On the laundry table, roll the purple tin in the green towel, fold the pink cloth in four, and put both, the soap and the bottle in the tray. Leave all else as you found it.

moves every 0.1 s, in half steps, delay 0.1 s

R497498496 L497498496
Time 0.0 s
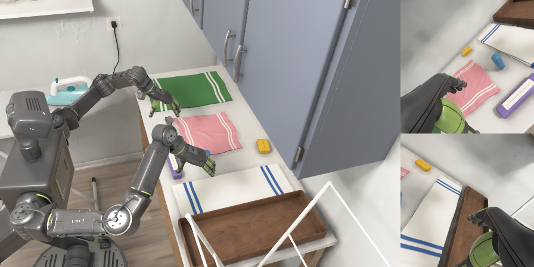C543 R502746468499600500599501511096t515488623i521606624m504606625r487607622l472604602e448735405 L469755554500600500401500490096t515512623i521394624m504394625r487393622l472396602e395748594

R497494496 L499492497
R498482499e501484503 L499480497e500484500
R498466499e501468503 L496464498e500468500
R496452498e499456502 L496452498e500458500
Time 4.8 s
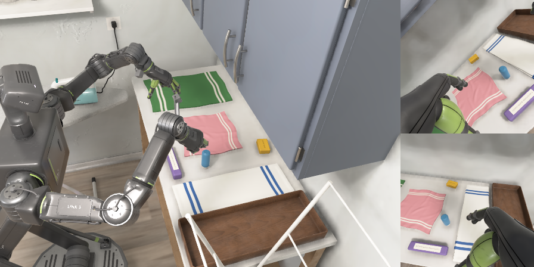C543 R493730489468581550595530512096t515488623i524605624m506606625r490540566l479539560e449720403 L469729554500600500401500490096t515512623i523394624m506394625r490460566l479461560e395722594

R463486553562520566500e498548487
R466476545562522574500e497550489
R473460538562524583500e495546488
R483450527561526594500e495542488
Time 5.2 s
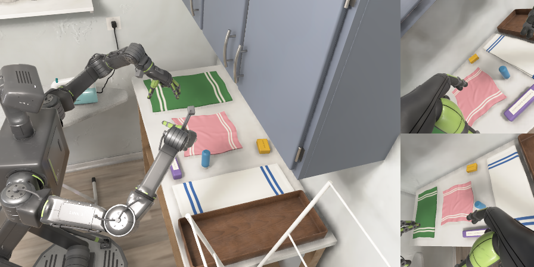C543 R484725502451528583573565521096t515488623i524605624m506606625r490540566l479539560e449730401 L469729554500600500401500490096t515512623i523394624m506394625r490460566l479461560e395721594

R494444519558524604500e493542492
R507444513555522609500e494536494
R517446507550520613500e496526495
R523456503545514618500e496520495
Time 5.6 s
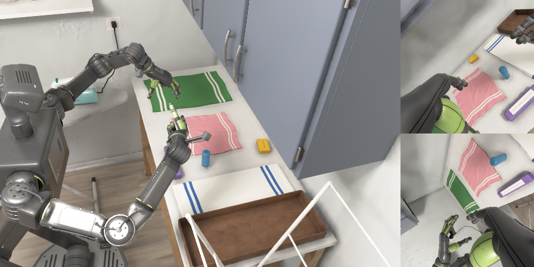C543 R484711508474458587517587546096t515488623i524605624m506606625r490540566l479539560e448739398 L469729554500600500401500490096t515512623i523394624m506394625r490460566l479461560e395721594

R529464502540510619500e497510496
R532480504536508622500e500504500
R531496505534504623500
R530512507529502623500
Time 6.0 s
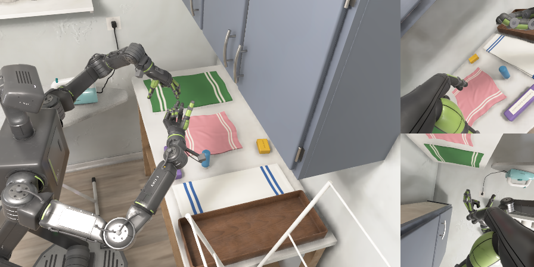C543 R493703509535437570454553571096t515488623i524605624m506606625r490540566l479539560e447741397 L469729554500600500401500490096t515512623i523394624m506394625r490460566l479461560e395722594

R527530508527502623500
R526544507526504621500
R519558508524506620500
R511570506522508619500
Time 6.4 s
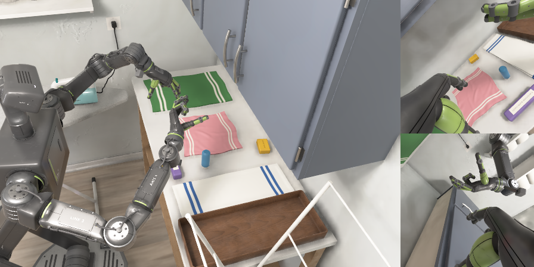C543 R502711511578480559438482576096t515488623i524605624m506606625r490540566l479539560e447740397 L469729554500600500401500490096t515512623i523394624m506394625r490460566l479461560e395721594

R504580502521512616500
R496586498520516611500
R489590494516520604500e502490501
R482590490514524601500e502486501
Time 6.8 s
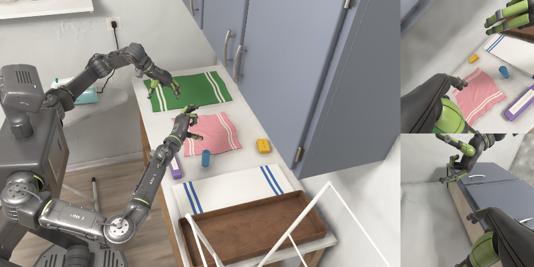C543 R503731512573542554485433572096t515488623i524605624m506606625r490540566l479539560e447737397 L469729554500600500401500490096t515512623i523394624m506394625r490460566l479461560e395721594

R478588486510528594500e502484501
R470584484508530586500e502486501
R468582480506532578500e502488501
R465572477503532570500e501492503
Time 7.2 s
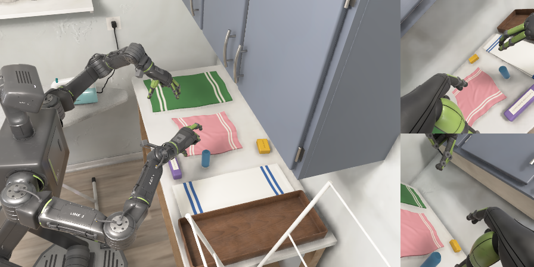C543 R498753509538579548548439563096t515488623i524605624m506606625r490540566l479539560e448735396 L469729554500600500401500490096t515512623i523394624m506394625r490460566l479461560e395722594

R466566475501530562500e500490500 Le503504499
R466558475497528555500e500492500
R467552473497528548500e502490501
R469540477497524539500e502488501
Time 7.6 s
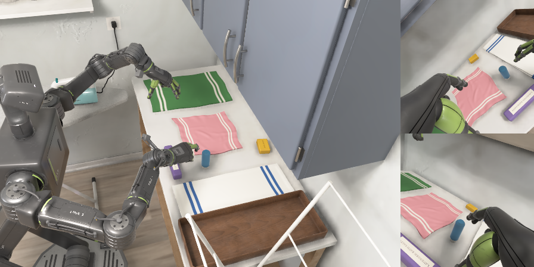C543 R489769504507590543584471547096t515488623i524605624m506606625r490540566l479539560e448733396 L469729554500600500401500490096t515512623i523394624m506394625r490460566l479461560e395722594

R473534479495520531500e501496503
R479522484497516523500e501494503
R484520487497512519500
R490510490496508512500
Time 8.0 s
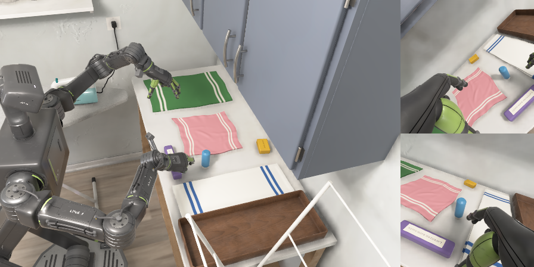C543 R483777500491591542594495532096t515488623i524605624m506606625r490540566l479539560e448732396 L469729554500600500401500490096t515512623i523394624m506394625r490460566l479461560e396722594

R494500494498504504500
hold
hold
hold
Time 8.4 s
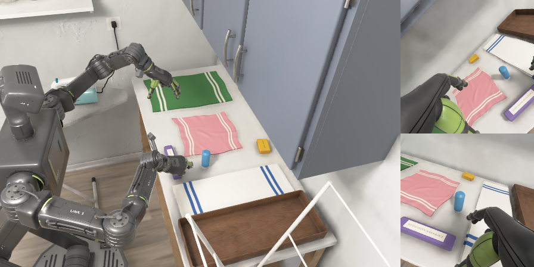C543 R482779499488591540596500529096t515488623i524605624m506606625r490540566l479539560e448732396 L469729554500600500401500490096t515512623i523394624m506394625r490460566l479461560e396722594

hold
hold
R497496496
hold
R497496496
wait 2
R496502520t500506501i500491501m500493500
R492508548t500512501i500485501m500488500
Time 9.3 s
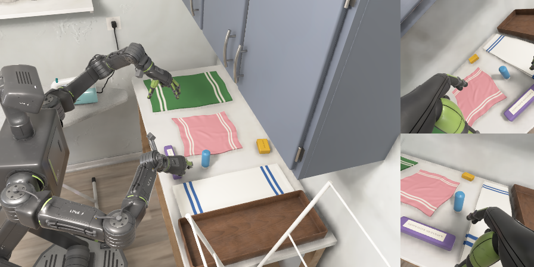C543 R482778499488591540596500529096t515488623i524605624m506606625r490540566l479539560e448731396 L469729554500600500401500490096t515512623i523394624m506394625r490460566l479461560e396722594

R491514572t500513501m500488500
R490516586t500506500i500496500m500495500e508512586
R489516587t500505500i500499500m500495500e504508586
R489514580t500504500i500497500m500498500l500500499e498512583
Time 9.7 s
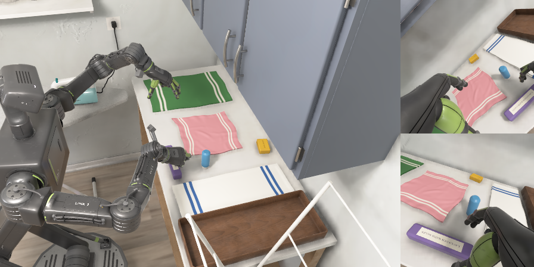C543 R480782516487591540596500529077t515501624i524592625m506594625r490540566l479539560e450734410 L469729555500600500401500490096t515512623i523394624m506394625r490460566l479461560e396722594

R490512561t500511501i499494500m500495500r500500498l500500498e495512563
R492504539t500504500i500499500m500498500r500501500l500500499
R495502518t500498500i500502500r500500501l500500501
Rr500500501l500500501
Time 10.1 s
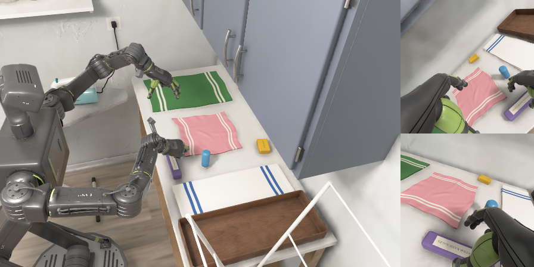C543 R478785528488591540596500529066t515508625i524588626m506590625r490540565l479539559e449736424 L469729554500600500401500490096t515512623i523394624m506394625r490460566l479461560e396722594

hold
hold
R499524497t500504500i500495500m500495500
R499550497500498500500
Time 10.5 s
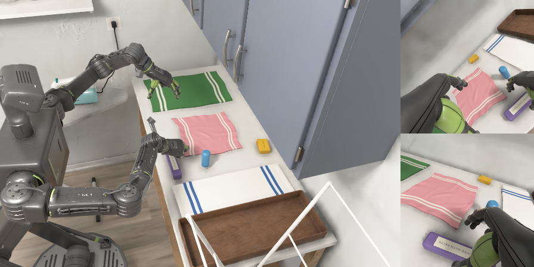C543 R478785529488591540596500529072t515503625i524590625m506590625r490540566l478539560e449736425 L469729554500600500401500490096t515512623i523394624m506394625r490460566l479461560e396722594

R499560497502496501500t500504500m500495500
R500558496t500504500i500495500m500495500e494532503
R498552495t500504500i500495500m500495500e494524506
R496538498t500504500i500495500m500495500
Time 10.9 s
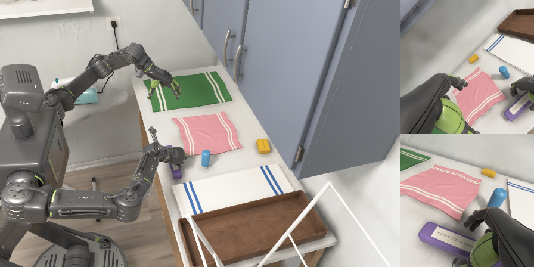C543 R479798528486590541595501531060t515508625i524584625m506583625r490540566l478539560e448743425 L469729554500600500401500490096t515512623i523394624m506394625r490460566l479461560e396722594

R496520498t500504500i500495500m500495500
Rt500504500i500495500m500495500
Rt500504500i500495500m500495500
Rt500504500i500495500m500495500
